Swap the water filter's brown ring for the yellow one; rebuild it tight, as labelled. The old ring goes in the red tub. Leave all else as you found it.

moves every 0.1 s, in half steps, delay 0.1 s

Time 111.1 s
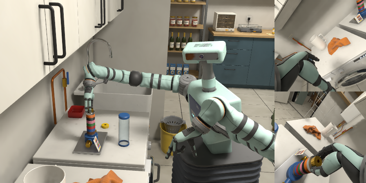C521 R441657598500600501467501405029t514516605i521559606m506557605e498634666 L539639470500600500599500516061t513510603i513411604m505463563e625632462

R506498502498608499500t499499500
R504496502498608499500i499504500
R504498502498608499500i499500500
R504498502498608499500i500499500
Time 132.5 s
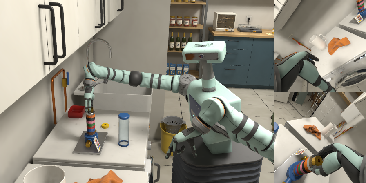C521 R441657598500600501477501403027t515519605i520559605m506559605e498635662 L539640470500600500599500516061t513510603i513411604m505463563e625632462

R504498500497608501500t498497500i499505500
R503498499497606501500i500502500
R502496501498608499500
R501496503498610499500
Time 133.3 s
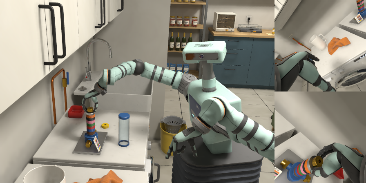C521 R441657598500600499408501540035t513515605i520563606m506563605e500614655 L539640469500600500599500516061t513510603i513411604m505463563e625632462

R503496503503610499500t500506500i500494500
R504494502502592501500i500494500m500494500
R504494502500548500500t500500499i500494500m500494500
R503496503500494500500t500499500i500494500m500499500
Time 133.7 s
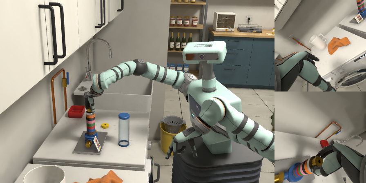C521 R441656598499600500448500585027t512519605i520557606m505559606e502611638 L539640469500600500599500516061t513510603i513411604m505463563e625632462

R503498503500440500500i500494500
R504500502500406500500t501507499i499497499m500496498
R503498499498394499500t501511498i499495498m500495498
R503498499499392497500t500512498i499494498m500494498
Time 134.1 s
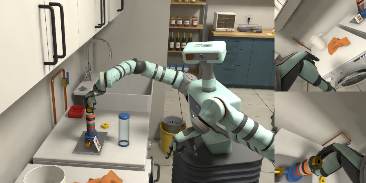C521 R441657599500600500414500551024t513519605i520556606m505556605e501612649 L539639470500600500599500516061t513510603i513411604m505463563e625632462

R502498501500390500500t499511498i499492498m500495499
R502496501500390500500t499511497m500494498
R502496501498392499500t500512497i498491497m500493498
R502498501498392499500t501513496
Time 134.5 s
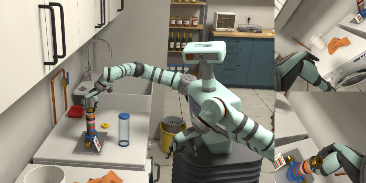C521 R441657598501600501404501472022t513521604i521555606m505556605e500622668 L539640469500600500599500516061t513510603i513411604m505463563e625632462

R502498501498392499500t501514496m500492497
R504498502498394499500t501516496i499491497
R503498503498394499500
R504498502500394500500t501518495i499490497m499492497
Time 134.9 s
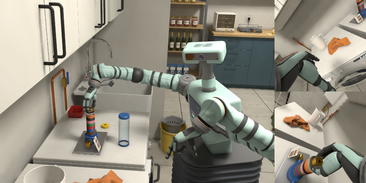C521 R441657598501600500464501407022t513521604i520555605m506555605e499634667 L539640469500600500599500516061t513510603i513411604m505463563e625632462

R504498502500398500500
R504498502500408500500t500513497i499493498m500494498
R504498502499444502500t500504499i499498499m501498499
R504498502502488501500t500499500i500501500m501501500
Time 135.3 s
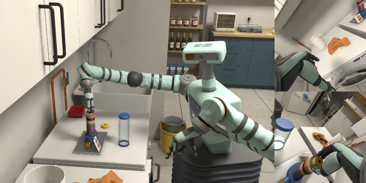C521 R441656598501600500523499403022t513520604i521554605m505555605e496632651 L539640469500600500599500516061t513510603i513411604m505463563e625632462

R501496503502542501500t500499500i500502500m500502500
R500496504502582501500t500499500i500503500m500503500
R502498505500600500500t500499500i500503500m500503500
R502498505499608502500t500496500i500507500m500506500
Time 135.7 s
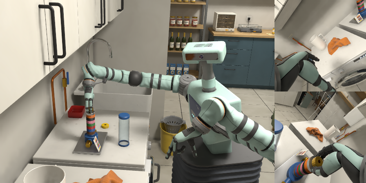C521 R441657598501600501476501403027t513518604i521558605m506558605e498634664 L539639470500600500599500516061t513510603i513411604m505463563e625632462

R503496503499610502500t500497500
R504496502497608501500i499504500
R502498501497608501500
R502496501497610501500
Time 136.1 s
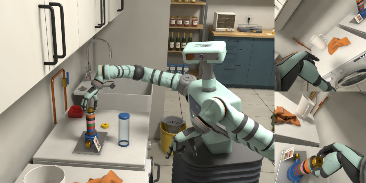C521 R441657598501600500412501452036t513515604i520563605m506563605e501626671 L539640469500600500599500516061t513510603i513411604m505463563e625632462

R501496503498610499500
R501496503500608500500
R504496502502608501500e499450410
R504496502502610501500t500503500i500498500m500498500
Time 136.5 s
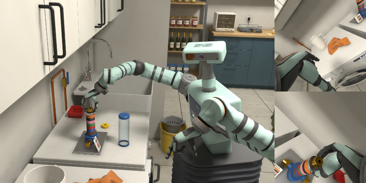C521 R441657598501600499405501532036t513515604i520564605m506563605e500615657 L539640469500600500599500516061t513510603i513411604m505463563e625632462

R503496503500610500500t500506500i500495500m500495500
R505498504500604500500i500495500
R506496502502566501500t500505500i500495500m500495500
R504494502500516500500t500499500i500495500m500495500
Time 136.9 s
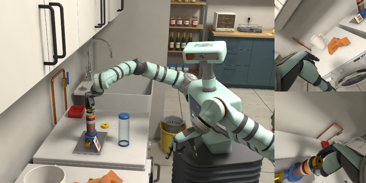C521 R441657598499600500448500586026t512519605i520558605m506558605e502610637 L539640469500600500599500516061t513510603i513411604m505463563e625632462

R503498503501462498500i500495500m500495500
R500498504501416498500t501503500i500499500m500499500
R501496503498396499500t501511498i499496499m500497499
R503498499498392499500t501519495i499493497m499495497
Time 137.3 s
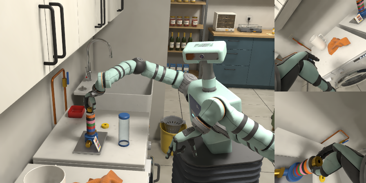C521 R441657599501600500413500549024t513520605i520557606m506555605e500613652 L539639470500600500599500516061t513510603i513411604m505463563e625632462

R501498498500392500500t501520494i499490497m499492496
R501496498497392501500i499489497m500491497
R502496501498394499500
R502496501500394500500
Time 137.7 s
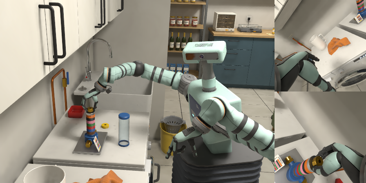C521 R441657598501600500405501470021t511522604i520556605m505555605e501624669 L539639470500600500599500516061t513510603i513411604m505463563e625632462

R503496499500392500500
R503496499500392500500
R504498500500392500500
R504498500500392500500
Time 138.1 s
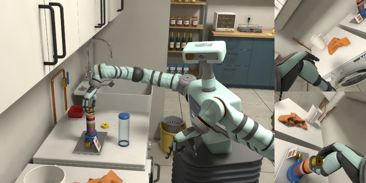C521 R441657598501600501447501415021t512521604i520556605m506555605e500631671 L539639470500600500599500516061t513510603i513411604m505463563e625632462

R504498500499396502500
R506498500499404502500
R506498500500430500500
R506498500502468501500
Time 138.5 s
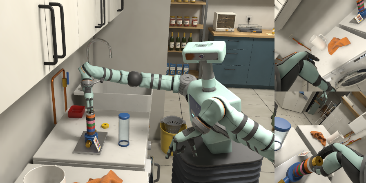C521 R441657598501600499523499403021t512521604i520555605m506554605e497632650 L539640469500600500599500516061t513510603i513411604m505463563e625632462

Rt504520495
hold
R505498504500500500500
hold
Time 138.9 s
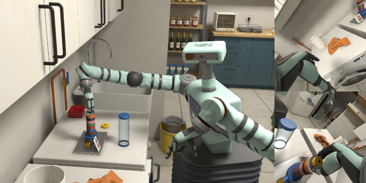C521 R441656598501600499526499404021t511521605i520555605m506554605e497631648 L539640470500600500599500516061t513510603i513411604m505463563e625632462

hold
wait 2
R506496502502498501500t503511497i499495498m499496498
R506496502504504502500t500501500i500499500m500499500
R504496502504540502500t500499500i500501500m500501500
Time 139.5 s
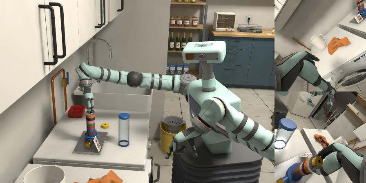C521 R441656597501600499527499404022t512520605i520555605m505554605e497631648 L539640469500600500599500516061t513510603i513411604m505463563e625632462

R503496503502576501500t500499500i500502500m501502500
R503498508500596500500t501499500i500503500m500503500
R502496505500606500500t501498500i500503500m500503500
R501496503499608502500t501496500i500506500m500507500
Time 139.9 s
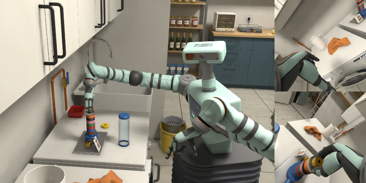C521 R441656598501600501470501405027t511517605i520558605m506557605e499633668 L539639470500600500599500516061t513510603i513411604m505463563e625632462

R501498503499610502500t501497500i500506500m500507500
R503498503497608501500t501499500i500504500m500505500
R503496503497608501500m500501500
R501496503500610500500
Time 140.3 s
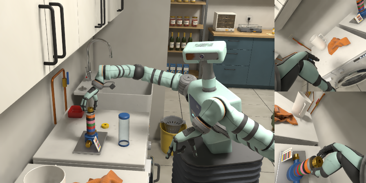C521 R441657598501600500409501458036t512515605i520563605m506564605e501624670 L539640469500600500599500516061t513510603i513411604m505463563e625632462

R502496501500610500500
R504496502500608500500
R503498503500608500500t500502500i500499500m500499500
R503498503502610501500t500506500i500495500m500495500
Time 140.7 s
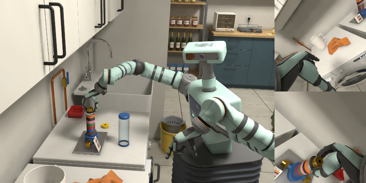C521 R441657598501600499404501529036t512515605i520563605m506563605e500616658 L539640469500600500599500516061t513510603i513411604m505463563e625632462

R505496504503610499500
R506494502502574501500t500506500i500495500m500495500
Rt501501500i500495500m500495500
Ri500495500m500495500
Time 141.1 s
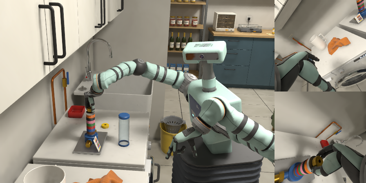C521 R442656598500600500447500585027t512519605i520559605m506558605e502610637 L539640469500600500599500516061t513510603i513411604m505463563e625632462

R502496505498496499500t501506498i500498499m500498499
R503498503500494500500t501515496i499496498m499497498
R504498502500492500500t502522494i499494498m499494497
R502496501500464500500t501522493i499493498
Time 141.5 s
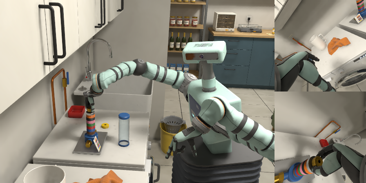C521 R442657598500600500446500584023t513521604i520556605m505556605e502610638 L539640469500600500599500516061t513510603i513411604m505463563e625632462

R501496503500424500500t501520494i499492498m500493497
R500496504498400499500m500492497
R500496504498394499500t501518495i498491498m500491497
R499496502500394500500e500544589
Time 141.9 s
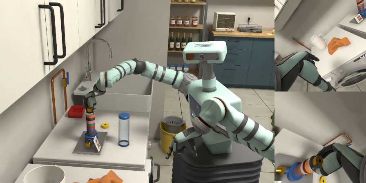C521 R442657598500600500409501541022t513522604i520557605m505557605e500616657 L539639470500600500599500516061t513510603i513411604m505463563e625632462

R499496502500394500500
R502496501500394500500
R502496501498394499500
R501496503498392499500
